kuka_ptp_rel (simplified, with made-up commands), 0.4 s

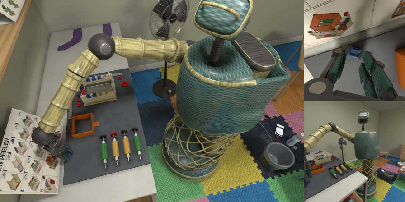R joints 117 -9 31 66 -28 -57 71, 876 124 63, 0 0 -100, -54 -84 0, 35. Torso joints 554. Base. Camera 434 568 1012, -9 -58 -81, -98 20 -4

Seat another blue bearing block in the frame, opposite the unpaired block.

PTP_REL {A1 -0.17, A2 0.01, A3 -0.13, A4 0.05, A5 -0.02, A6 0.22, A7 -0.04}
